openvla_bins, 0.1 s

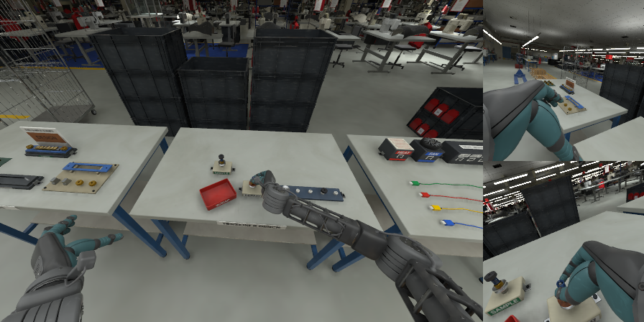R 58 80 754, -58 11 81, 64 -54 54, 3, tips 15 34 124, 15 61 125, 7 44 69, -10 41 61. L -357 165 398, -5 -4 100, 93 37 6, 96, tips 15 12 123, 21 -106 124, 4 -106 125, -13 -107 122. Base. Head -19 45. Camera 689, 0 -71 -71

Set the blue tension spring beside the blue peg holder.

128 123 123 128 128 128 0 128 128 128 128 128 128 128 128 128 128 128 128 128 128 128 128 128 128 255 128 128 128 128 128 128 128 128 128 128 128 128 128 128 128 128 128
